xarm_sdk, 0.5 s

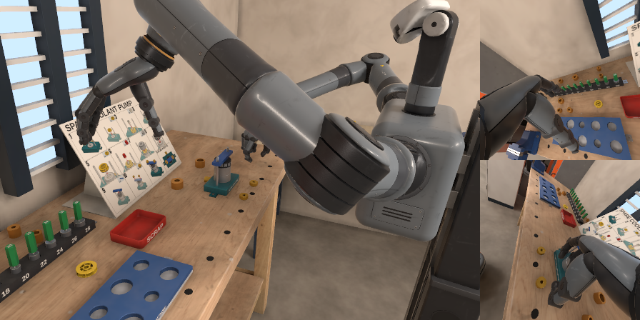R 500 -161 109, 0 1 -100, 40 91 1, 31, tips 17 14 111, 27 80 113, 6 44 75, -13 40 66. L 515 416 372, 0 0 -100, -79 -61 0, 96, tips 17 13 122, 29 -106 123, 6 -107 125, -18 -107 121. Base. Camera 73 859 588, 39 -83 -41, -89 -45 5
right.set_servo_cartesian([499.7, -160.6, 109.4, 179.6, -0.3, 156.1])
right.set_gripper_position(277)
right.move_thumb(17.3, 14.0, 110.6)
right.move_index(26.9, 79.7, 113.4)
right.move_middle(5.6, 43.8, 75.2)
right.move_ring(-13.1, 40.2, 66.4)
left.set_servo_cartesian([514.7, 416.1, 372.3, 179.8, -0.2, -52.1])
left.set_gripper_position(850)
left.move_thumb(16.9, 12.6, 122.0)
left.move_index(29.1, -106.0, 123.5)
left.move_middle(5.6, -106.9, 124.6)
left.move_ring(-18.0, -107.0, 121.0)
base.move(0.0, 0.0, 0.0)

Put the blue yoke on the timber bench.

right.set_servo_cartesian([519.0, -150.6, 147.0, 179.8, -0.2, 134.8])
right.set_gripper_position(228)
right.move_thumb(17.4, 16.2, 107.7)
right.move_index(26.7, 77.2, 109.2)
right.move_middle(5.6, 43.9, 75.0)
right.move_ring(-13.1, 40.2, 67.5)
left.set_servo_cartesian([515.1, 416.0, 372.2, 179.8, -0.2, -52.1])
base.move(-0.1, 0.0, 0.0)
